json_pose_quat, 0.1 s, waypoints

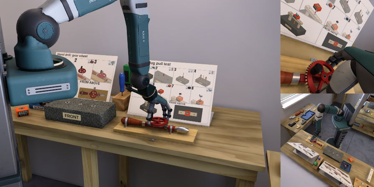R 526 130 66, -1 3 -100, 98 19 -1, 80, tips 15 0 125, 21 94 126, 4 95 125. Base. Camera -22 -838 557, 41 86 -32, 90 -43 0
{"arm": {"position": [0.526, 0.130, 0.066], "rotation": [0.014, -0.634, -0.773, -0.008], "gripper": 0.080, "thumb": [0.015, 0.000, 0.125], "index": [0.021, 0.094, 0.126], "middle": [0.004, 0.095, 0.125]}, "base": [0.000, 0.000, 0.000]}

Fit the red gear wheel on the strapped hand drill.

{"arm": {"rotation": [0.013, -0.635, -0.772, -0.007], "gripper": 0.085, "thumb": [0.015, -0.004, 0.125], "index": [0.021, 0.097, 0.126], "middle": [0.004, 0.098, 0.125]}}
